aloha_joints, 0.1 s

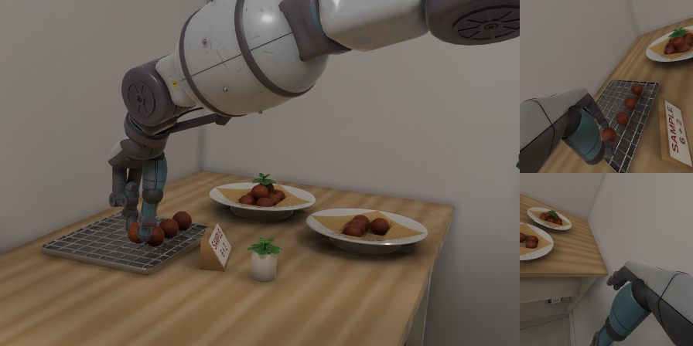R joints 34 -23 -32 136 -37 -115 4, 505 63 141, 0 0 -100, 100 0 0, 119, tips 21 -14 152, 30 130 154, 6 130 155. L joints -32 100 32 67 121 -33 -25, 666 832 61, -1 0 -100, -100 -7 1, 14, tips 22 -33 153, 23 -82 155, 9 -54 86. Torso joints 452. Base. Camera -319 1208 384, 84 -50 -22, -50 -86 6
[-0.558, 1.744, 0.556, 1.175, 2.115, -0.582, -0.430, 0.12, 0.022, -0.033, 0.153, 0.023, -0.082, 0.155, 0.009, -0.054, 0.086, 0.593, -0.396, -0.567, 2.376, -0.645, -2.009, 0.073, 1.00, 0.021, -0.014, 0.152, 0.030, 0.130, 0.154, 0.006, 0.130, 0.155, 0.452, 0.000, 0.000, 0.000]

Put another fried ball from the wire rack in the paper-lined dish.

[-0.412, 1.702, 0.524, 1.262, 1.951, -0.673, -0.329, 0.09, 0.022, -0.036, 0.152, 0.023, -0.079, 0.155, 0.009, -0.054, 0.086, 0.593, -0.396, -0.568, 2.377, -0.646, -2.009, 0.073, 1.00, 0.021, -0.014, 0.152, 0.030, 0.130, 0.154, 0.006, 0.130, 0.155, 0.452, 0.000, 0.000, 0.000]
